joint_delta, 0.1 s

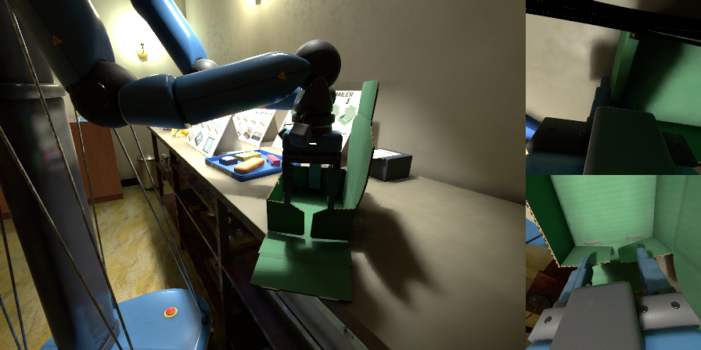R joints -6 15 89 0 -104 -75, 527 -168 82, 1 0 -100, 99 -16 1, 66. L joints -18 28 60 -1 -88 6, 576 59 31, 0 1 -100, -20 -98 -1, 13. Torso joints 738. Base. Camera 457 -604 272, -3 95 -32, 100 3 0

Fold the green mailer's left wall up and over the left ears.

R502500488501509498501 L476517452438519529487 B500500500
